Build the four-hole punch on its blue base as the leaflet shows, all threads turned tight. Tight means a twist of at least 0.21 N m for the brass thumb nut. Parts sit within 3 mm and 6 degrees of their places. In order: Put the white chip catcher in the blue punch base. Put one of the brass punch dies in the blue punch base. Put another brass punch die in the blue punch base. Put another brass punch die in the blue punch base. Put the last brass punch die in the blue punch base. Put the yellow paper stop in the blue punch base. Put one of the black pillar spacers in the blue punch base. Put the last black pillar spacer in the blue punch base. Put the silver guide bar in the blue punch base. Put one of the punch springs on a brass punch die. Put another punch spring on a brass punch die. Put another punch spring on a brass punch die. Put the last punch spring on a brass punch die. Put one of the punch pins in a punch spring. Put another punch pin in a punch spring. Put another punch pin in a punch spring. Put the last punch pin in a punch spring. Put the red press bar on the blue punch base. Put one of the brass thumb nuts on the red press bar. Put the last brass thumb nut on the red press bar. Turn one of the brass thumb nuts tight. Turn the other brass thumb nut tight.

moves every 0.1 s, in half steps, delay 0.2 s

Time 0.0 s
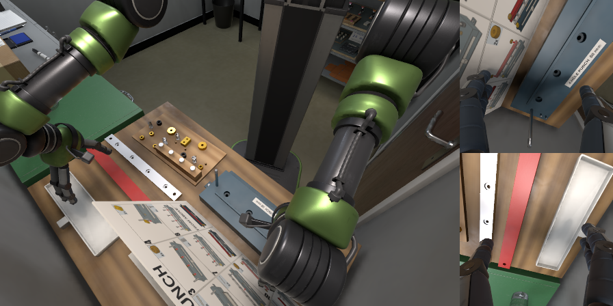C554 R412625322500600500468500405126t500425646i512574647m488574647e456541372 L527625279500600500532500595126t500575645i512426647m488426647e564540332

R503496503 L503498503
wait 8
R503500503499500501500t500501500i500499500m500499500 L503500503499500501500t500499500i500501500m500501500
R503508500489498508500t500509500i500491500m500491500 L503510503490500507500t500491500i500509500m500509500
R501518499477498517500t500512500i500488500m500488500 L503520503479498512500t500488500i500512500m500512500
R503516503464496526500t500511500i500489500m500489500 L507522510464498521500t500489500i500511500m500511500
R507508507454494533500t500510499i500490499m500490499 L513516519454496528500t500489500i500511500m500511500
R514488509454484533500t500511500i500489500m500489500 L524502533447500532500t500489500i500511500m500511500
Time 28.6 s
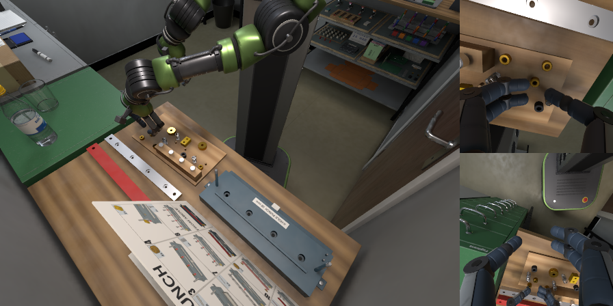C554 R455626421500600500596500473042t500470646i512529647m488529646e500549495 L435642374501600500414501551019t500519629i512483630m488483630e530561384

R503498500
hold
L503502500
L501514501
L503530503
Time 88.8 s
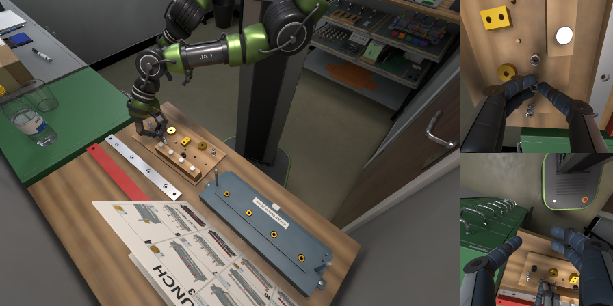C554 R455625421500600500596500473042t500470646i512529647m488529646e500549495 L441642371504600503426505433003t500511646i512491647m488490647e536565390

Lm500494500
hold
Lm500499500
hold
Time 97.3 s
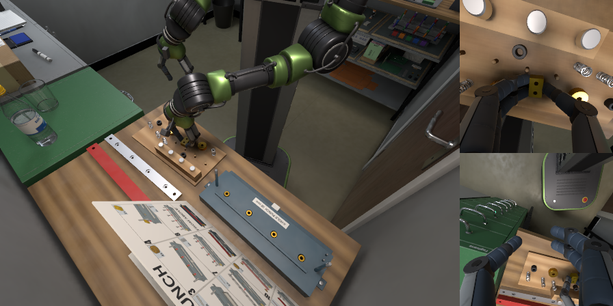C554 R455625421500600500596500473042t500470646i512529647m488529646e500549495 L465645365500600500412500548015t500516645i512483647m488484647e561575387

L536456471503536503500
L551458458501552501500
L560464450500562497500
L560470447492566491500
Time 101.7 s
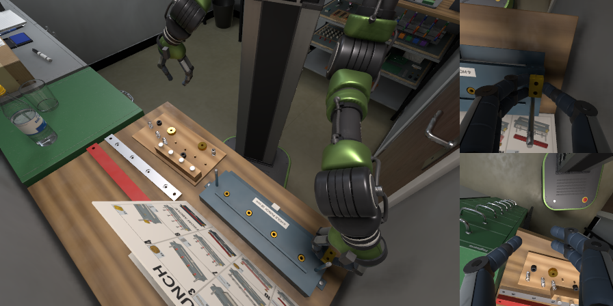C554 R455625421500600500596500473042t500470646i512529647m488529646e500549495 L559634276500600500574500433015t500516645i512483647m488484647e573574370

hold
L500500503
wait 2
L500502503501500501500
L501504504
L501506504503502503500
L503506503503502503500
L503506503
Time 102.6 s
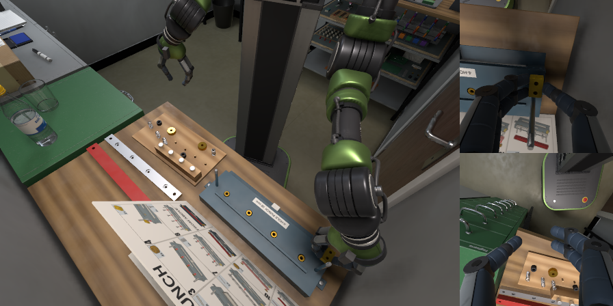C554 R455625421500600500596500473042t500470646i512529647m488529646e500549495 L559634276499600500574501433015t500516645i512483647m488484647e574574370

hold
hold
hold
hold
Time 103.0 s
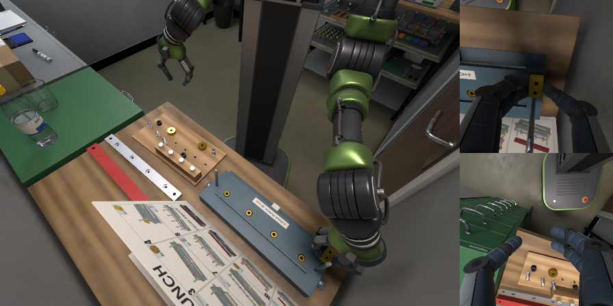C554 R455625421500600500596500473042t500470646i512529647m488529646e500549495 L559635277498600501574502432015t500516645i512483647m488484647e574574370

L501498501500498503500
hold
hold
L500498500
hold
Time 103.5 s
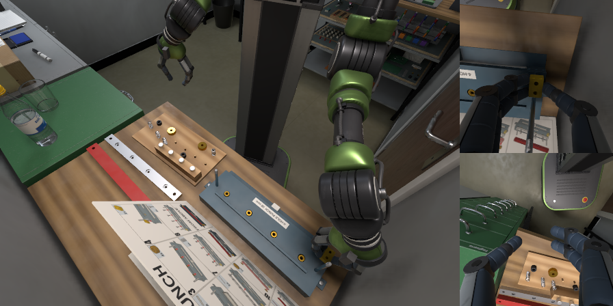C554 R455625421500600500596500473042t500470646i512529647m488529646e500549495 L559635277497600502574503433015t500516645i512483647m488484647e574574370

hold
Lt500490496i500510496
hold
L501500501
L501504501
L501506501
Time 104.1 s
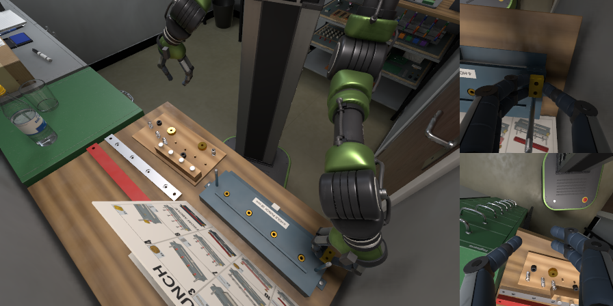C554 R455625421500600500596500473042t500470646i512529647m488529646e500549495 L559635277497600502574503433015t500516645i512484646m488484647e574574370

L501508501
L501508501
L500510503
L500508503
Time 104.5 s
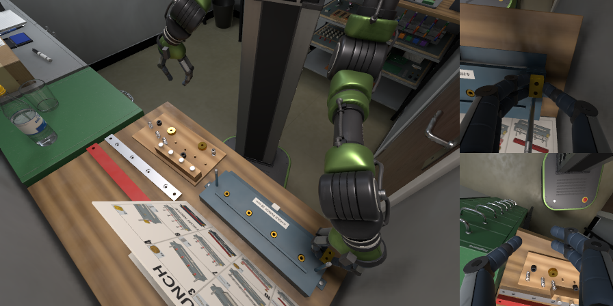C554 R455625421500600500596500473042t500470646i512529647m488529646e500549495 L559636276497600502574503433015t500516645i512484646m488484647e574574370

hold
hold
hold
Lt500492498i500507498m500508497
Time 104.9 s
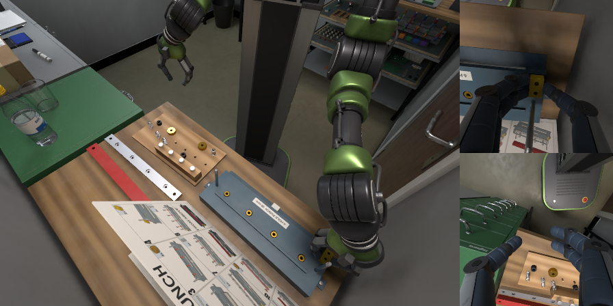C554 R455625421500600500596500473042t500470646i512529647m488529646e500549495 L559637277497600502574503433015t500516645i512484646m488484647e574574370

Lt500497499i500502499m500503499
Lt500501500i500499500m500499500
Lt500502500i500498500m500498500
Lt500503500i500497500m500496500
Lt500504500i500496500m500496500
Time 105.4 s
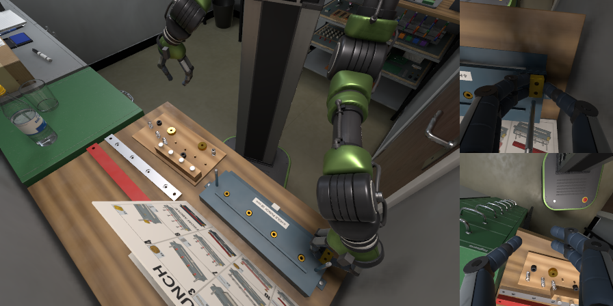C554 R455625421500600500596500473042t500470646i512529647m488529646e500549495 L559637277497600502574503433016t500517646i512483646m488484647e574574370

Lt500505500i500496500m500495500
Lt500503500m500497500
hold
hold
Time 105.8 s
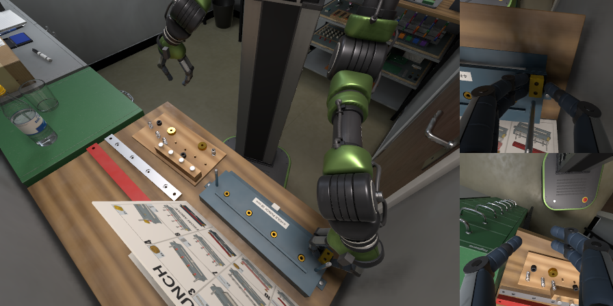C554 R455625421500600500596500473042t500470646i512529647m488529646e500549495 L559637277497600502574503433025t500521646i512479647m488479647e574574370

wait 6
L499480504500496500500t500497499i500501500m500503499
L493464513500490500500t500493498i500504499m500506498
L474454534500468503500t500497499i500502500m500503499
L453456557501446507500t500501500m500500501
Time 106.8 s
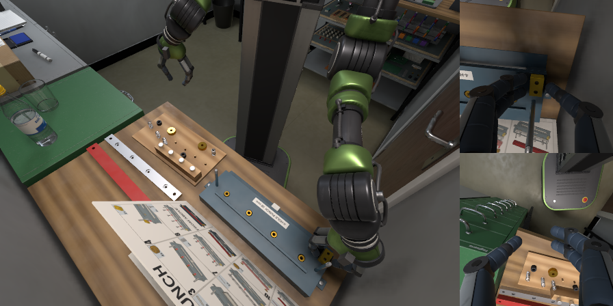C554 R455625421500600500596500473042t500470646i512529647m488529646e500549495 L559637277497600502575503433027t500522646i512478647m488478647e574574370

L435464574505432514500t500503501m500498501
L427474583510426524500
L423482584514428534500
L423488587514430543500
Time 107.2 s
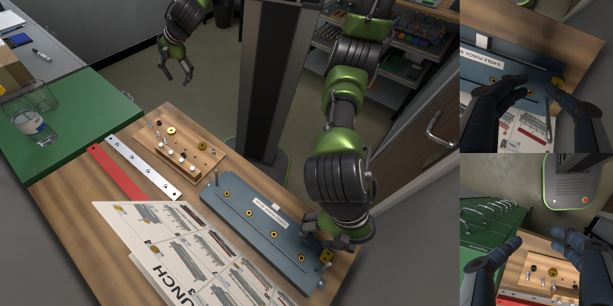C554 R455625421500600500596500473042t500470646i512529647m488529646e500549495 L551630286491600501590508458023t500521645i512480646m488480647e573574372

L421492588512432550500
L420494590508434554500
L414498592504434552500
L408500598499434551500
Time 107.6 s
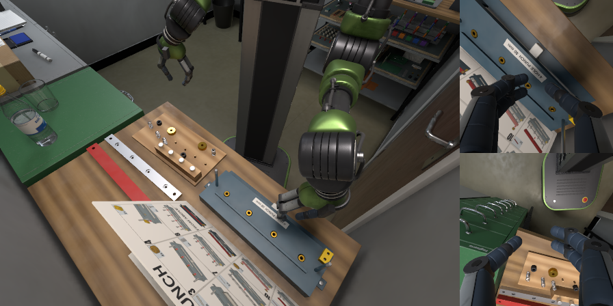C554 R455625421500600500596500473042t500470646i512529647m488529646e500549495 L538628299468595499595532496024t500521645i512480646m488480647e574576378

L403500601498434544500
L400502601497434537500
L397504601495436527500
L396506599496438521500
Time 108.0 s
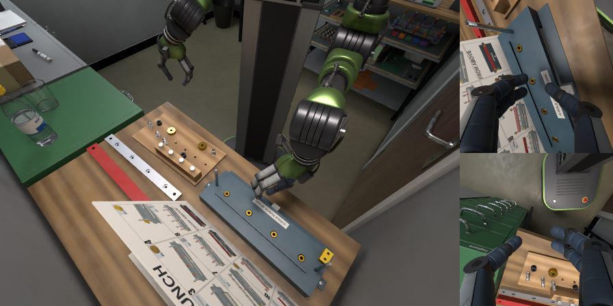C554 R455625421500600500596500473042t500470646i512529647m488529646e500549495 L525628312449585484581553524024t500521645i512480646m488480647e580578392

L394506598498438516500
L394508598501438510500
L391508598507438504500
L391508598511438500500
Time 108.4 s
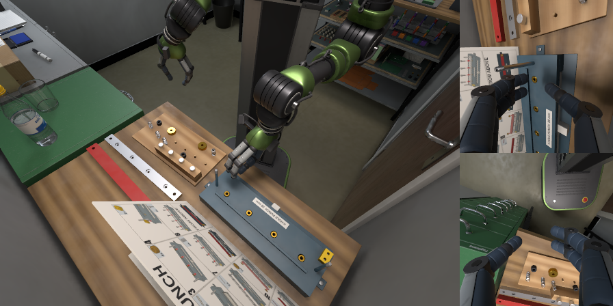C554 R455625421500600500596500473042t500470646i512529647m488529646e500549495 L506628329450577461558563551024t500521645i512480646m488480647e586578400

L390510596518438496500
L390508596527438493500
L389508595537438492500
L391508592545438492500
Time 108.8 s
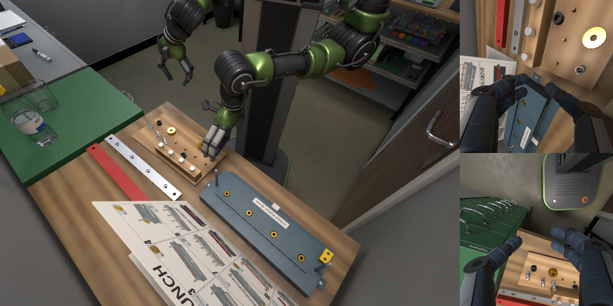C554 R455625421499600500596501473042t500470646i512529647m488529646e500549495 L489630344466580451537559572024t500521645i512480646m488480647e581578395

L394508586551438492500
L397508584557438495500
L400506581558438499500
L400506581555434502500
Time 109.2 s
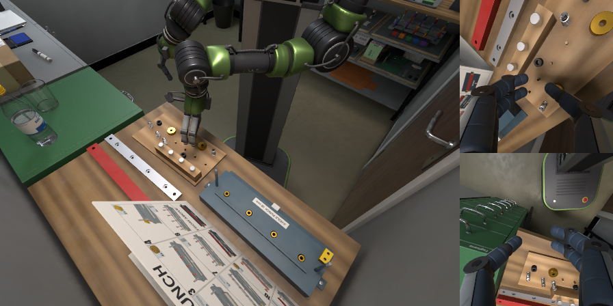C554 R455625421500600500596500473042t500470646i512529647m488529646e500549495 L471632359486592463510538592024t500521645i512480646m488480647e562576389

L399508582549430505500
L397508584541426505500
L400510584530422502500
L406510581521422499500
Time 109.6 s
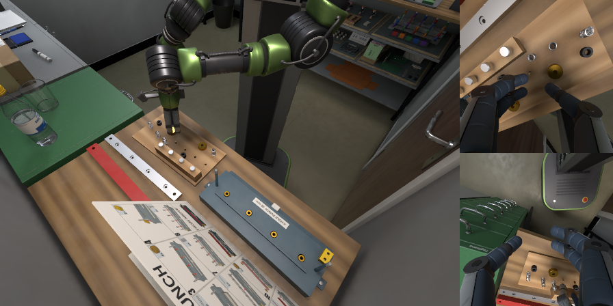C554 R455625421500600500596500473042t500470646i512529647m488529646e500549495 L455634373495599488474511596024t500521645i512480646m488480647e547571386

L427516566514436497500
L449518545509452497500
L473516524507472499500
hold
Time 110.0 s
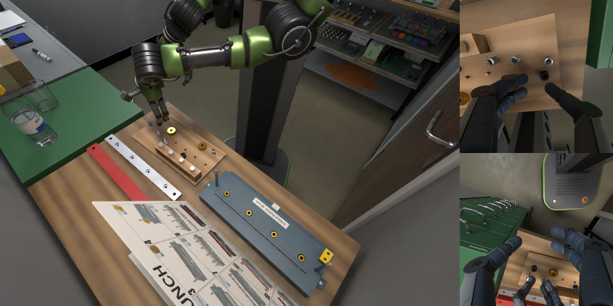C554 R455626421500600500596500473042t500470646i512529647m488529646e500549495 L441636385500600498439501579024t500521645i512480646m488480647e537566387

hold
hold
hold
hold
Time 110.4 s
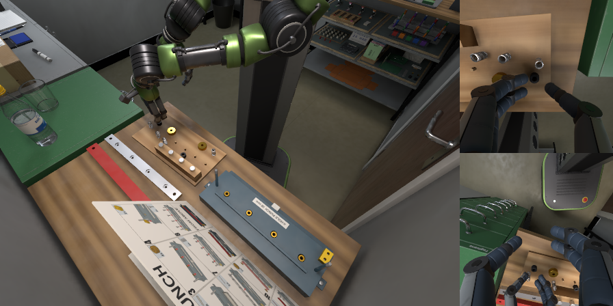C554 R455625421500600500596500473042t500470646i512529647m488529646e500549495 L439637387500600500432500573024t500521645i512480646m488480647e534564388

hold
hold
hold
L503498497
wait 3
L501514501499494501500
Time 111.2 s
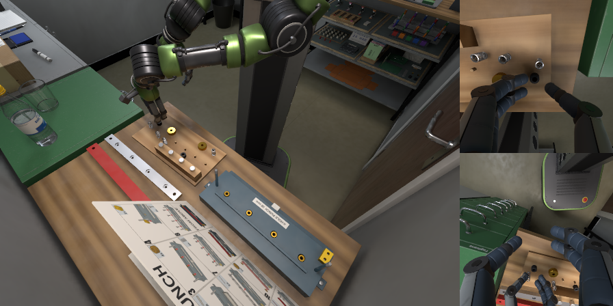C554 R455625421500600500596500473042t500470646i512529647m488529646e500549495 L439638387500600500432500573024t500521645i512480646m488480647e534564388

L501528501499488501500
L503540500
L503540500
L503528500500498500500
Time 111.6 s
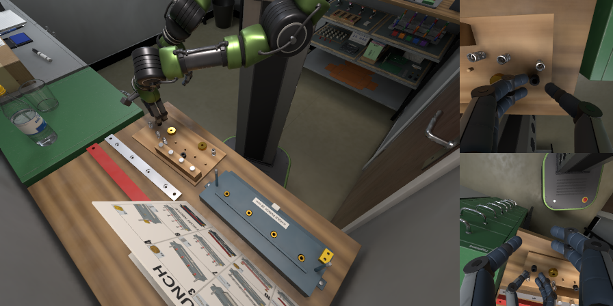C554 R455625421500600500596500473042t500470646i512529647m488529646e500549495 L439640387500600500430500571024t500521645i512480646m488480647e534565388

hold
L500504500
hold
hold
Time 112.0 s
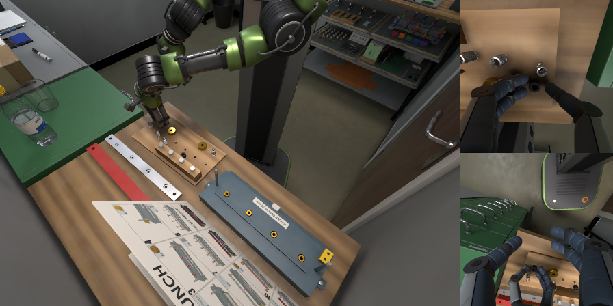C554 R455625421500600500596500473042t500470646i512529647m488529646e500549495 L439645387500600500428500570024t500521645i512480646m488480647e533564388

hold
Lt500495500i500505500m500506500
hold
Lt500495500i500505500
Lt500495500i500505500m500506500
Lt500495500i500505500m500506500
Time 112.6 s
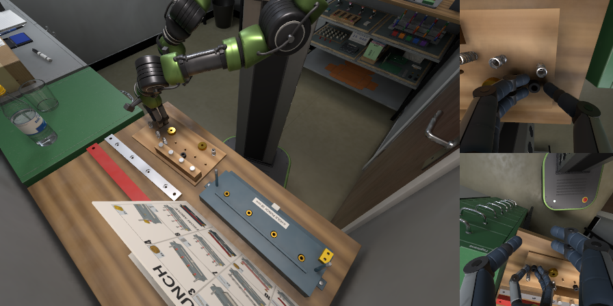C554 R455625421500600500596500473042t500470646i512529647m488529646e500549495 L439645387500600500428500570018t500518646i512483647m488483647e533564388

Lt500495500i500505500m500506500
Lt500500499i500505500m500501499
Lt500498499i500501500m500503499
L503500500t500494498i500503499m500506498
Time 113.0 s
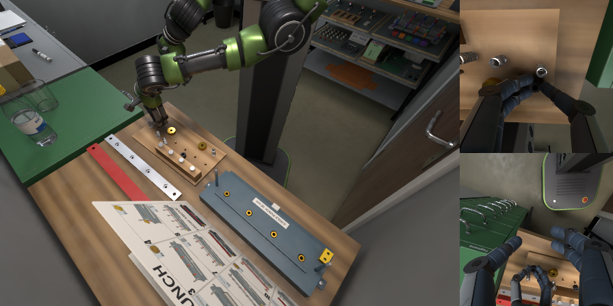C554 R455625421500600500596500473042t500470646i512529647m488529646e500549495 L439645387500600500428500570010t500514646i512487647m488487648e533564388

Lt500494498i500501498m500505498
L504494499i500501499
L506484497t500496499
L519472487501508501500
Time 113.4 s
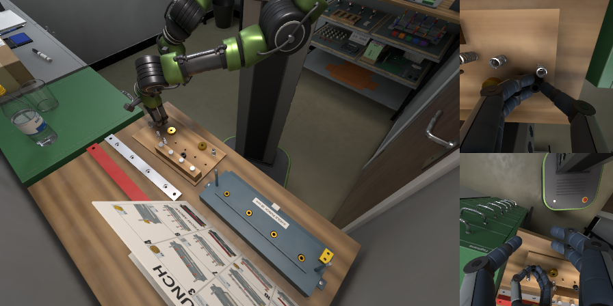C554 R455625421500600500596500473042t500470646i512529647m488529646e500549495 L439645387500600500428500570008t500514646i512489647m488488647e533564388

L541460471501520501500i500502499
L567454451501536501500
L586448433501550501500
L596450423496560499500t500495498i500502499
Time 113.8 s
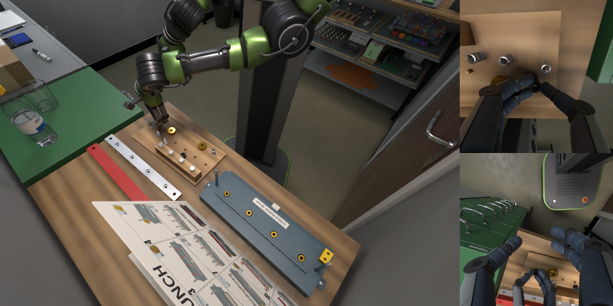C554 R455625421500600500596500473042t500470646i512529647m488529646e500549495 L441641385500600500431499573008t500513646i512488646m488487647e536566387

L597454419490564496500
L593460420482564490500
L586464425475562488500i500503499
L580468430466560488500m500506498
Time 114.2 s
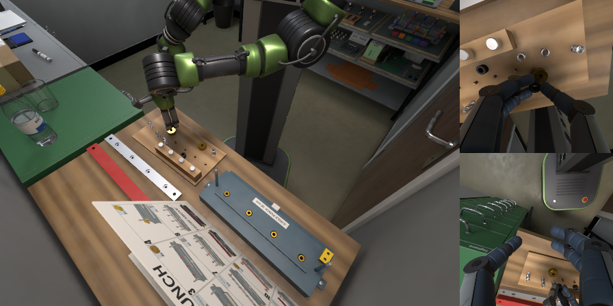C554 R455625421500600500596500473042t500470646i512529647m488529646e500549495 L453634375499600500452500588008t500513646i512488646m488487647e546570384

L574472436461556491500
L573476437456556492500
L571478439455554497500
L573478437455556499500
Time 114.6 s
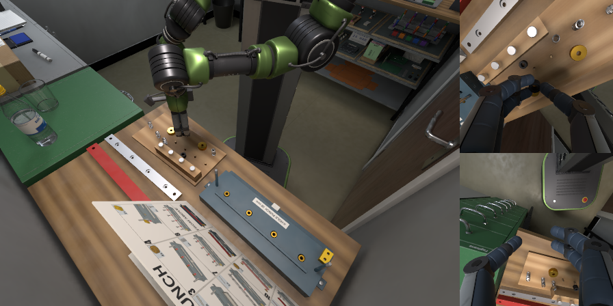C554 R455626421500600500596500473042t500470646i512529647m488529646e500549495 L468628361501598482488518598008t500513645i512488646m488487647e551572384

L573480434458556502500
L573480432462558507500
L574480427466560508500
L576482426472562508500
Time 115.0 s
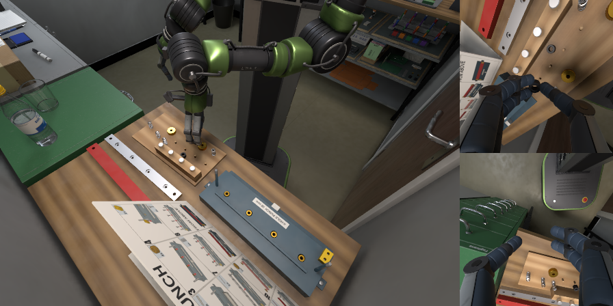C554 R455625421500600500596500473042t500470646i512529647m488529646e500549495 L479624351491591459518541589008t500513645i512489646m488487647e561575388

L579482423476564510500
L579482420481566510500
L580482419486568508500
L579484417489568508500
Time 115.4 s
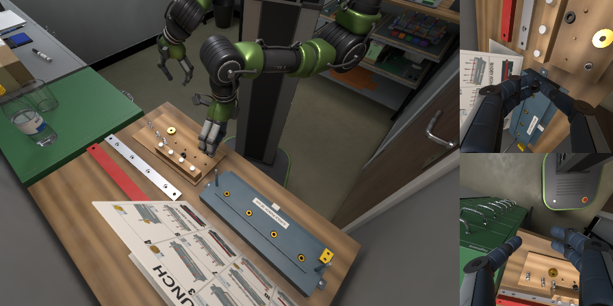C554 R455625421500600500596500473042t500470646i512529647m488529646e501549495 L491621338471582451543557570008t500513645i512489646m488487647e575578392

L577486416490568507500
L577486416493568504500
L577486413494570503500
L577486413497570500500
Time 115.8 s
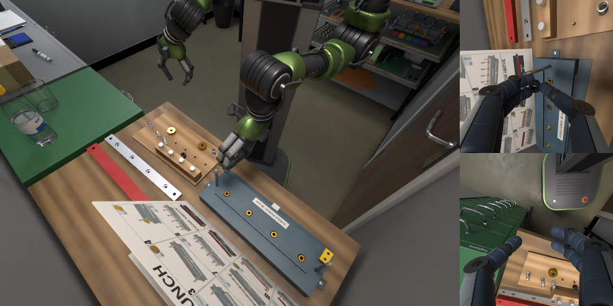C554 R455625421500600500596500473042t500470646i512529647m488529646e501549495 L503619325449577461562564546008t500513645i512489646m488487647e583578396

L577488413497570497500
L573488415499568490500
L570488417500566483500
L566488422499564473500
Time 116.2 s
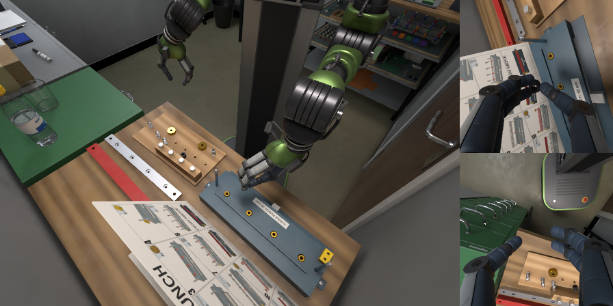C554 R455625421500600500596500473042t500470646i512529647m488529646e500549495 L514617313438576479573565521008t500513645i512489646m488487647e579578391

L562488426496560465500
L557488433493554456500
L552488438489550452500
L547490443485548450500
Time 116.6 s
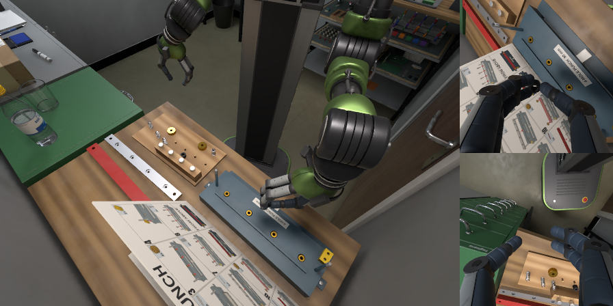C554 R455625421500600500596500473042t500470646i512529647m488529646e500549495 L526615298444583504582556488008t500513645i512489646m488487647e574576376

L546490444482546450500
L549492444478546452500
L550492443475548454500
L557494438476550462500
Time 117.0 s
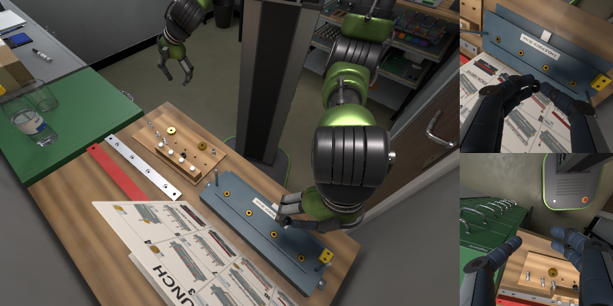C554 R455625421500600500596500473042t500470646i512529647m488529646e500549495 L535614288471595510587531462008t500513645i512489646m488487647e570573367

L566494430481556469500
L567500432488552479500
L557508441493544487500
L541512459496530496500
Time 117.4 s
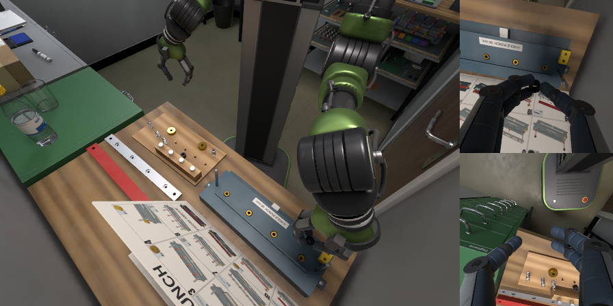C554 R455625421500600500596500473042t500470646i512529647m488529646e500549495 L545613277495600503576506436008t500513645i512489646m488487647e569572365

hold
hold
hold
hold
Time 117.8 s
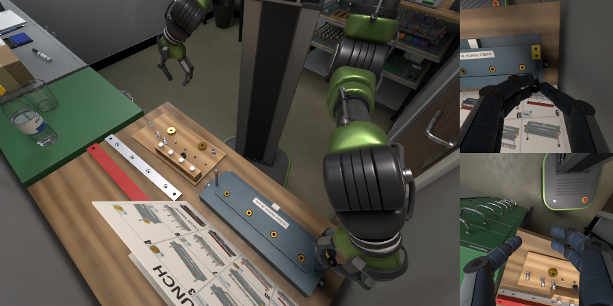C554 R455625421500600500596500473042t500470646i512529647m488529646e500549495 L552615269500600500562500422008t500513645i512489646m488487647e570571363

hold
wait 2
L500498503
hold
Li500502500
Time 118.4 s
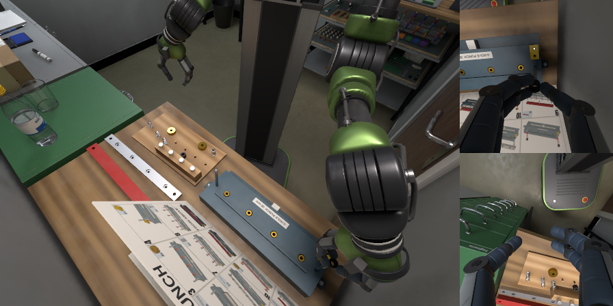C554 R455625421500600500596500473042t500470646i512529647m488529646e500549495 L553615269500600500561500421008t500513645i512489646m488487647e571572363

hold
hold
L501506504
L501516504
L501526504
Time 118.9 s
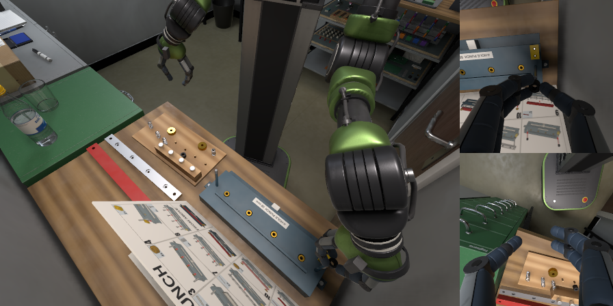C554 R455625421500600500596500473042t500470646i512529647m488529646e500549495 L553615269500600500561500421008t500513645i512488647m488487647e571572364

L503534503
L501550501
L501568501
L501582501
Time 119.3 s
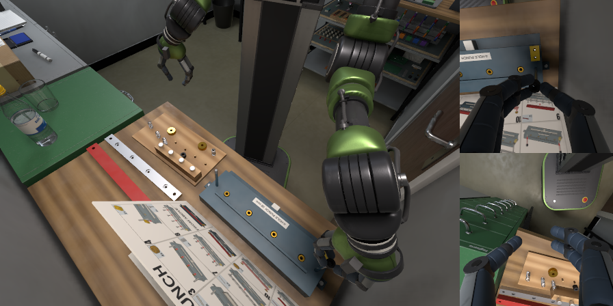C554 R455625421500600500596500473042t500470646i512529647m488529646e500549495 L553617270500600500562500421008t500513645i512488647m488487647e571572364

L500586503
L500574503
L500556503500500500500
L500532503
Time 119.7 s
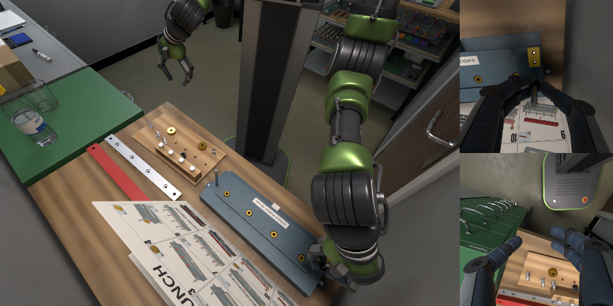C554 R455625421500600500596500473042t500470646i512529647m488529646e500549495 L553630269500600500561500421008t500513645i512488647m488487647e571572365

hold
hold
hold
hold
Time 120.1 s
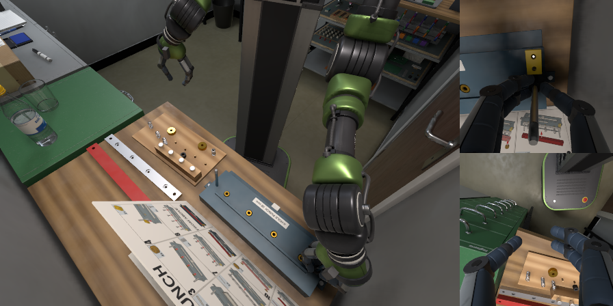C554 R455625421500600500596500473042t500470646i512529647m488529646e500549495 L553638270500600500561500421008t500513645i512488647m488487647e571572364

Lt500498499i500501499m500503499
Lt500499500i500499500m500500501
Lt500501500i500498500m500498500
Lt500503500i500497500m500497500
Lt500504499i500496500m500496499
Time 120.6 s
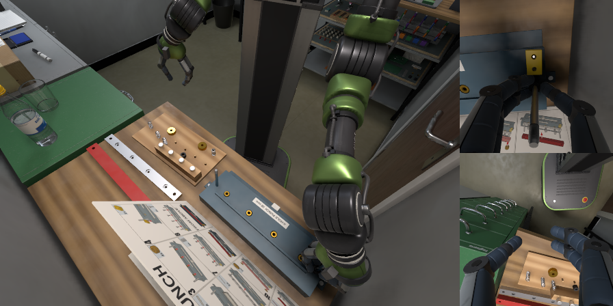C554 R455625421500600500596500473042t500470646i512529647m488529646e500549495 L553638270500600500561500421009t500514646i512488646m488487647e571572364

Lt500506500i500494500m500494500
Lt500504500m500496500
hold
hold
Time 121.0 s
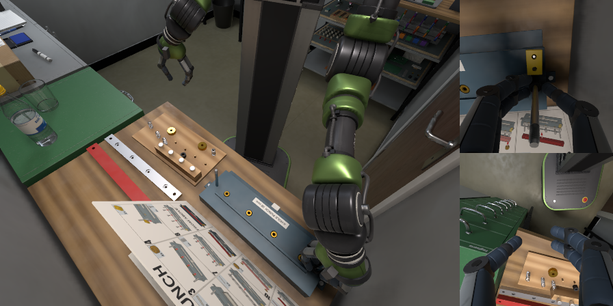C554 R455625421500600500596500473042t500470646i512529647m488529646e500549495 L553638270500600500561500421015t500517645i512485646m488484647e571572364

hold
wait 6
L504480504t500499500i500501500m500501499
L507462513500494500500
L519456545499474499500
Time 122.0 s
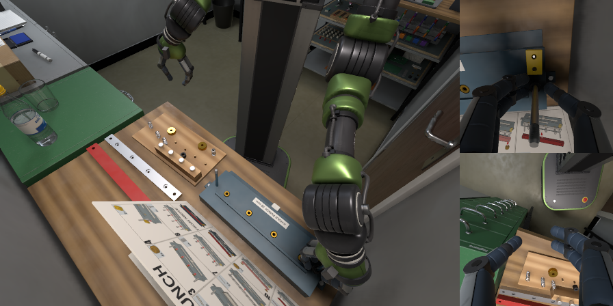C554 R455625421500600500596500473042t500470646i512529647m488529646e500549495 L553638270500600500561500421022t500520646i512481647m488481647e571572364

L532462581497452500500
L534478606501434504500
L530490613507426510500
L519498608514424520500
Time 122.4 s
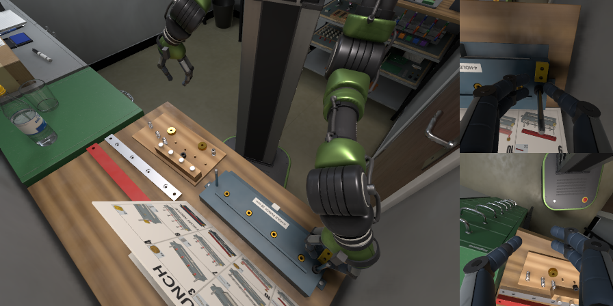C554 R455625421500600500596500473042t500470646i512529647m488529646e500549495 L555632275500600499570500429020t500519646i512482647m488482646e572574369

L509502598517424531500
L499504588516426540500
L492506581515428547500
L484506575511430548500
